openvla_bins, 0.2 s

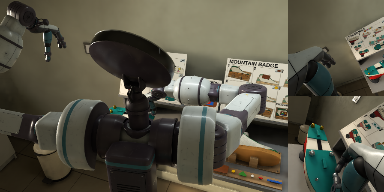R 35 97 1654, 10 82 56, -48 -45 76, 2, tips 23 41 134, 27 72 137, 9 56 92. L -421 -213 1354, 10 83 56, -24 56 -79, 119, tips 21 14 152, 30 -130 154, 6 -130 154. Base. Camera 1216, -10 -82 -56

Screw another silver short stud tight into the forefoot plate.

128 128 128 128 128 128 16 128 124 128 128 131 128 128 128 128 128 128 128 128 128 128 255 128 128 128 128 128 128 128 128 128 128 128 128
